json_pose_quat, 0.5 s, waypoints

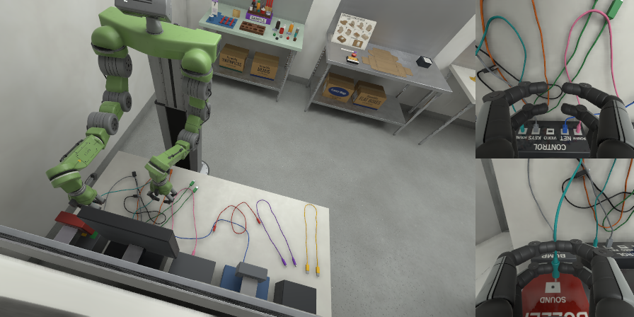R 647 -74 173, 2 0 -100, 0 100 0, 0, tips 18 -4 130, 18 7 130, -18 11 129, -18 -10 129. L 506 167 105, 10 0 -99, 0 100 0, 19, tips 18 17 131, 18 -18 130, -18 -17 130, -18 18 131. Base. Camera 895 489 1124, -59 -2 -81, -22 96 14
{"right": {"position": [0.647, -0.074, 0.173], "rotation": [0.009, -0.001, 1.000, 0.001], "gripper": 0.000, "thumb": [0.018, -0.004, 0.130], "index": [0.018, 0.007, 0.130], "middle": [-0.018, 0.011, 0.129], "ring": [-0.018, -0.010, 0.129]}, "left": {"position": [0.506, 0.167, 0.105], "rotation": [0.050, 0.001, 0.999, 0.001], "gripper": 0.019, "thumb": [0.018, 0.017, 0.131], "index": [0.018, -0.018, 0.130], "middle": [-0.018, -0.017, 0.130], "ring": [-0.018, 0.018, 0.131]}, "base": [0.000, 0.000, 0.000]}

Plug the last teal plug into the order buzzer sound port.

{"right": {"position": [0.651, -0.076, 0.172], "rotation": [0.007, -0.001, 1.000, 0.000], "thumb": [0.019, 0.017, 0.111], "index": [0.018, -0.027, 0.099], "middle": [-0.018, -0.021, 0.102], "ring": [-0.018, 0.022, 0.100]}, "left": {"middle": [-0.018, -0.017, 0.131]}}
